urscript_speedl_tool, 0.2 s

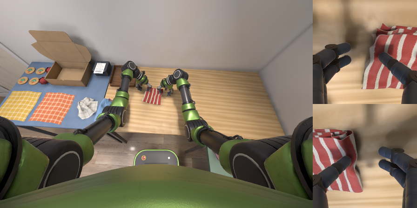R 66 795 503, -7 100 0, 98 7 -20, 44, tips 0 -31 145, 12 30 147, -12 30 147. L -95 794 537, 6 100 0, 98 -6 -20, 44, tips 0 31 145, 12 -30 147, -12 -30 147. Base. Head 0 63. Camera 829, 0 89 45, 100 0 0

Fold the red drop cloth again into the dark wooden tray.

speedl(in_tool([0.001, 0.029, -0.040, -0.03, 0.01, 0.00]), a=5) # right
rq_move(166) # right
set_thumb([0.000, 0.000, 0.000]) # right
set_index([0.000, 0.000, 0.000]) # right
set_middle([0.000, 0.000, 0.000]) # right
speedl(in_tool([-0.004, -0.028, -0.042, 0.00, 0.00, 0.00]), a=5) # left
rq_move(166) # left
set_thumb([0.000, 0.000, 0.000]) # left
set_index([0.000, 0.000, 0.000]) # left
set_middle([0.000, 0.000, 0.000]) # left
set_base([0.000, 0.000, 0.00])
set_head([0.00, 0.00])
